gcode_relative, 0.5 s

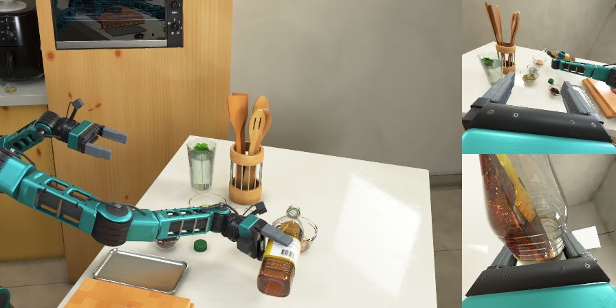R 391 -826 1000, -3 -100 -6, -16 -6 99, 77. L 394 -261 1113, 34 -93 -17, -94 -34 0, 94. Camera -664 -1375 1877, 73 50 -46, 58 -82 3

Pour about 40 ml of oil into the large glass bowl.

T1 G91 G1 X-0.7 Y0.1 Z6.4 A-1.4 B3.7 C0.0 S67.4
